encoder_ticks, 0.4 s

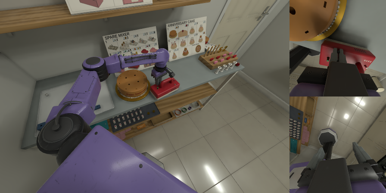R joints 162 74 58 118 8 -152 110, 341 -319 375, 0 0 -100, 0 -100 0, 94. L joints 85 39 90 80 -61 -104 139, 585 214 80, 0 0 -100, 91 -41 0, 7. Torso joints 779. Base. Head 31 55. Camera 112 37 624, 49 29 -82, 52 -86 0
3892,2887,2704,3388,2144,317,3298,94,3014,2497,3071,2953,1358,864,3628,7,779,0,0,2048,2401,2675

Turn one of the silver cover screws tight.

3891,2888,2705,3390,2141,318,3297,94,2986,2496,3111,2953,1344,841,3331,0,780,0,0,2048,2400,2675
